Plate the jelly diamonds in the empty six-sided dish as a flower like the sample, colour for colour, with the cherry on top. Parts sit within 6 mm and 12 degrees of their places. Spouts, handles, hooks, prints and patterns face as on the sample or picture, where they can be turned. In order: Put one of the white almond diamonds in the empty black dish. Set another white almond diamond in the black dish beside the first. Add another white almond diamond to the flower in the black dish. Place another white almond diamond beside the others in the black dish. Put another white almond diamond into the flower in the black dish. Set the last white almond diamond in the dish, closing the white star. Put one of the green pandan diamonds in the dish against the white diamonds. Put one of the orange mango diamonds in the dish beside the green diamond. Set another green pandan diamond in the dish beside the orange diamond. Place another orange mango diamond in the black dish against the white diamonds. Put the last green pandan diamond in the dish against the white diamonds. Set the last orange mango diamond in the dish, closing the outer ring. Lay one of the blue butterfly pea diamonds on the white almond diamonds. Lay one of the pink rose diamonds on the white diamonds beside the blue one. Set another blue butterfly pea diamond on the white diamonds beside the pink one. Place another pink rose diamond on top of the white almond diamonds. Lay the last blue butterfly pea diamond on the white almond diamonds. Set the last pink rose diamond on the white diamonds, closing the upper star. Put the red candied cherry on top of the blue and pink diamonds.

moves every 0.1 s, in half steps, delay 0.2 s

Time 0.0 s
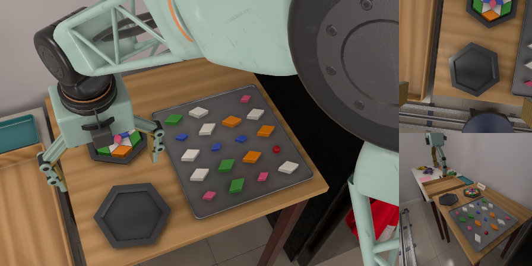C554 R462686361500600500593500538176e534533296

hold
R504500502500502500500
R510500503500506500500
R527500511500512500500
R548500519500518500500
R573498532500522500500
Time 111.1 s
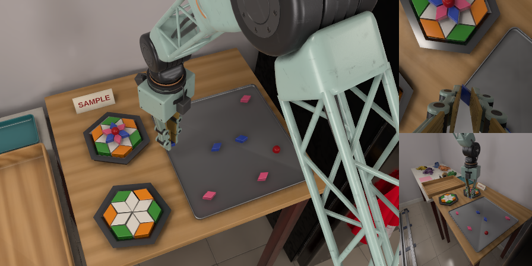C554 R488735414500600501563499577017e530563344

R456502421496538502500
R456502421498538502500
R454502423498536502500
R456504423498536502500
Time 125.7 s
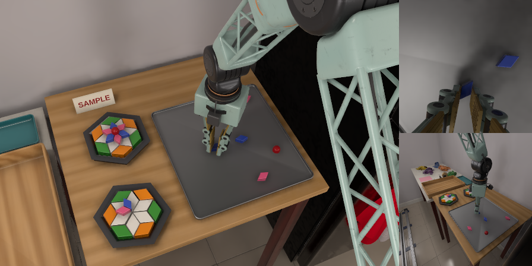C554 R523749421500600500593500464017e547568357

R500492500
R500482500
R496468496500496500500
R489460489500490500500
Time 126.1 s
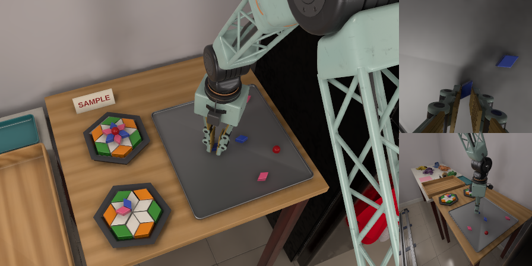C554 R523748421500600500593500464016e547567357

R473454471500486500500
R457456453500486498500
R440464436500486498500
R429478424498484500500
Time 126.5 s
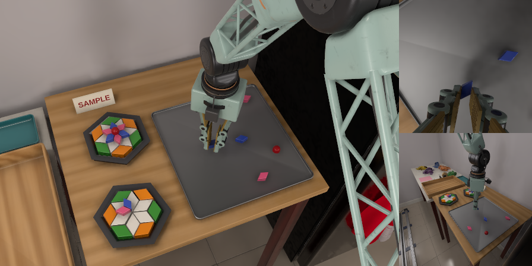C554 R519739417499600500596501471016e547562351

R426490420498484500500
R424498418498484500500
R424500418498484502500
R426500418496484502500
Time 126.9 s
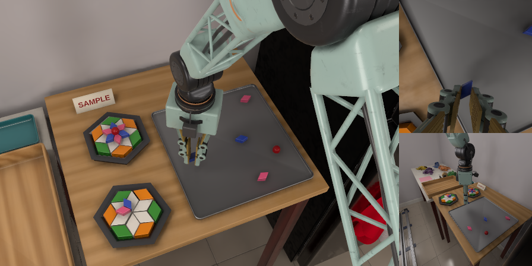C554 R504735401501600501598499482016e539555340

R426500420496484502500
R424502420498484502500
R424504420498484502500
R426504420496486502500
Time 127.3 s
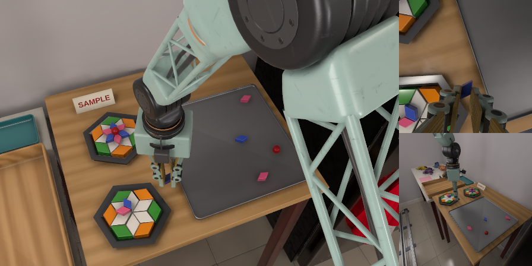C554 R488735383501600501600499494016e529553330

R431508427496486504500
R438508433498484504500
R453508449498486502500
R465506464496490502500
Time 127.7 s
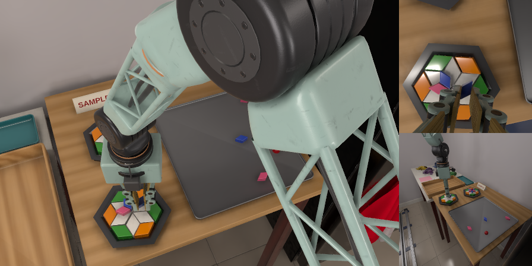C554 R473736367501600501600499505016e518552320

R482506482496494504500
R491504491
hold
hold
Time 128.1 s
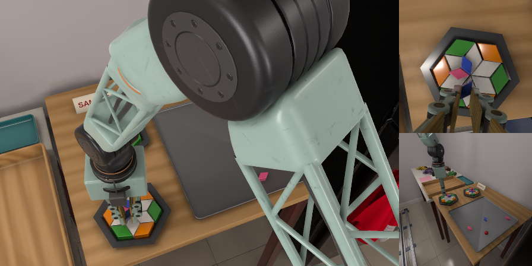C554 R467737360501600501599499512016e513553316

hold
R498506502
R498514502
R498520502
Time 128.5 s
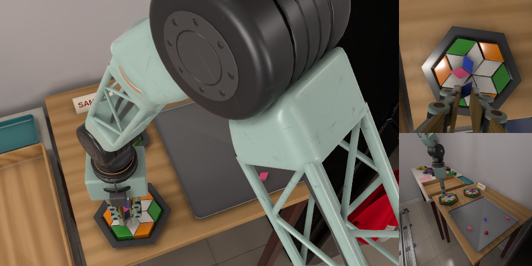C554 R466737360500600500599500512016e513553316

R500518500
R498516502
R498512502
R498508504
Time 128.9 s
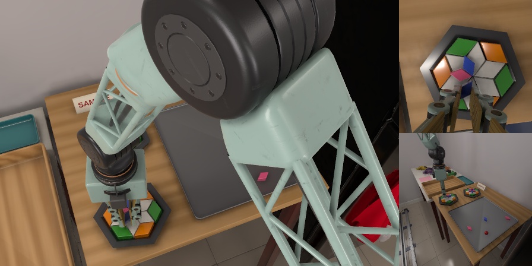C554 R466741360500600500599500512016e511555318

R500502502502498500513
hold
R500500500500500500500
R500500500
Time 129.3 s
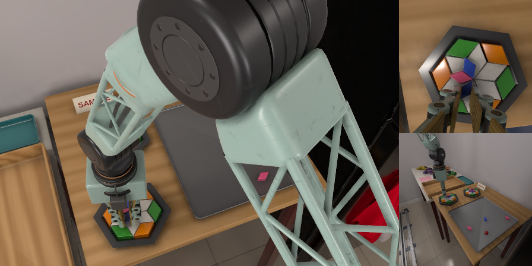C554 R466742361500600500599500513018e510557319

hold
hold
R498496500
R500492500
